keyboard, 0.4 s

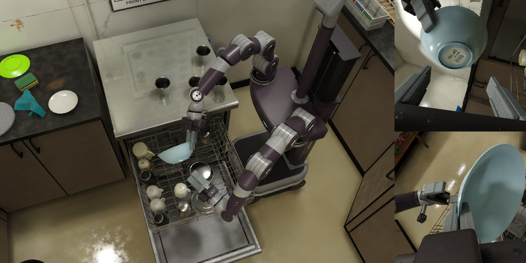R -33 1325 745, -13 67 -73, -86 29 41, 7. L -24 1424 646, -72 -27 64, -20 96 18, 94. Base. Camera 2241, 0 85 53, 100 0 0

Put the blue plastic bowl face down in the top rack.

R> x7 L> a23 r13 w20 i10 e4 l2
